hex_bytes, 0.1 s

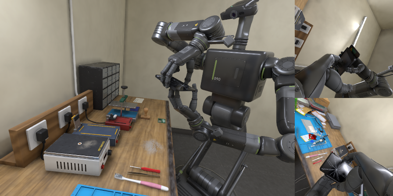R 117 106 534, -6 99 13, -92 -1 -39, 69, tips 15 5 124, 24 89 125, 6 90 126, -10 43 56, -22 41 51. L 162 123 564, -9 -97 22, 92 0 39, 65, tips 15 -6 125, 21 -87 125, 4 -87 125, -13 -88 122, -27 -87 110. Camera 431, 3 31 95, 100 -9 0

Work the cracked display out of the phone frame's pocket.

8008008008008008006EE8008008008008008008008008008008008008008008008117FC820800800800511800800800800800800800800800800800800800800800
